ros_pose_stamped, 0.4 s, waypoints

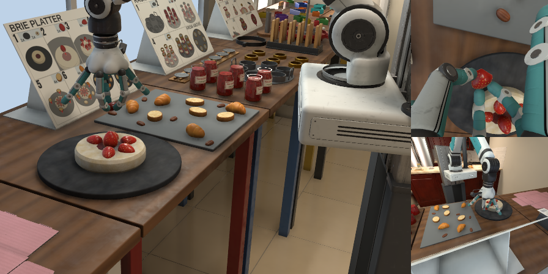R 633 -56 957, -2 -3 -100, -52 86 -1, 24, tips 0 -20 146, 105 -34 136, 12 17 147, -12 16 146, -106 -35 135. Camera 211 1123 1413, 13 -91 -40, -99 -16 4
pose: {position: {x: 0.6329, y: -0.0555, z: 0.9573}, orientation: {x: 0.269, y: -0.963, z: 0.010, w: 0.016}}
gripper: {position: 0.0240}
thumb: {thumb_x: 0.0000, thumb_y: -0.0196, thumb_z: 0.1465}
index: {index_x: 0.1048, index_y: -0.0344, index_z: 0.1361}
middle: {middle_x: 0.0123, middle_y: 0.0170, middle_z: 0.1465}
ring: {ring_x: -0.0116, ring_y: 0.0157, ring_z: 0.1460}
little: {little_x: -0.1064, little_y: -0.0346, little_z: 0.1350}

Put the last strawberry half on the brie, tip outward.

pose: {position: {x: 0.6196, y: 0.0966, z: 0.9738}, orientation: {x: 0.232, y: -0.972, z: 0.018, w: 0.031}}
gripper: {position: 0.0216}
thumb: {thumb_x: 0.0000, thumb_y: -0.0186, thumb_z: 0.1458}
index: {index_x: 0.1088, index_y: -0.0356, index_z: 0.1319}
middle: {middle_x: 0.0114, middle_y: 0.0159, middle_z: 0.1456}
ring: {ring_x: -0.0109, ring_y: 0.0160, ring_z: 0.1458}
little: {little_x: -0.1091, little_y: -0.0355, little_z: 0.1324}
